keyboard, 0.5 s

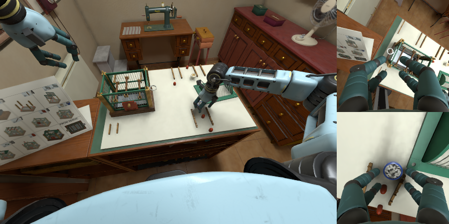R 195 516 369, 0 100 0, 86 0 51, 52, tips 19 -34 131, 19 34 131, -19 34 131, -19 -34 131. L -335 211 347, -6 93 36, 79 -18 59, 27, tips 19 21 131, 19 -22 131, -19 -21 131, -19 21 131. Base. Head -10 57. Camera 562, 0 84 54, 100 0 0

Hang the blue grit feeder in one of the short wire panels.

R> x32 thumb 0 11 -2 index 0 -15 -3 middle 0 -15 -3 ring 0 14 -3
